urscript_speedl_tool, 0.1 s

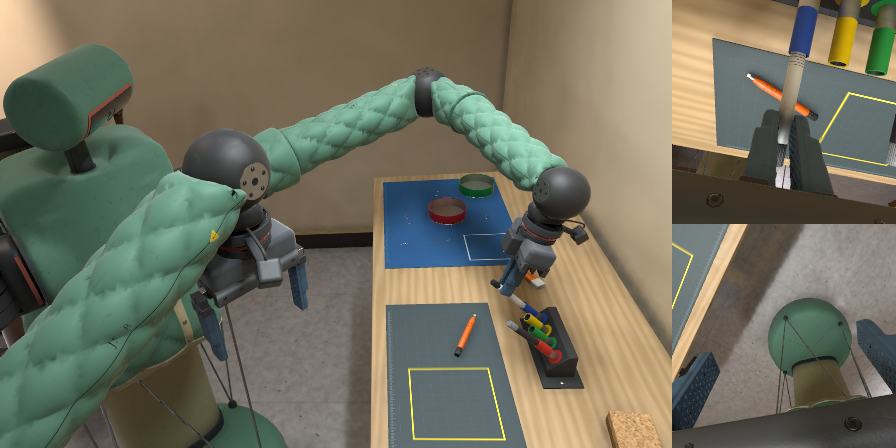R -132 429 459, 0 100 0, -75 0 -66, 110. L 263 634 732, -34 94 2, -7 0 -100, 11. Camera 759, -5 54 84, 100 9 0

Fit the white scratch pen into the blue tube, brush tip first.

speedl(in_tool([0.000, 0.000, 0.000, 0.00, 0.00, 0.00]), a=5) # right
rq_move(0) # right
speedl(in_tool([0.019, 0.001, 0.010, 0.00, 0.00, 0.00]), a=5) # left
rq_move(254) # left
